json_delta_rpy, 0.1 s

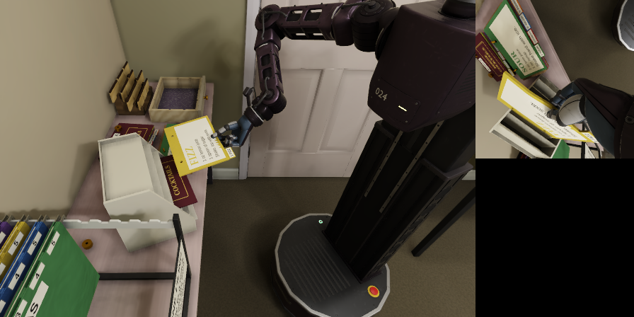R 454 -255 931, 100 -4 -1, -1 1 -100, 0, tips 12 35 103, 20 45 105, 5 45 105, -8 33 49, -18 34 44. Base. Camera 662 337 1466, -31 -64 -70, -91 41 3

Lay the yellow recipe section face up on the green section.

{"arm": {"position": {"x": -2.6, "y": -23.3, "z": -5.3}, "rotation": {"roll": 0.2, "pitch": 0.7, "yaw": -1.9}}}
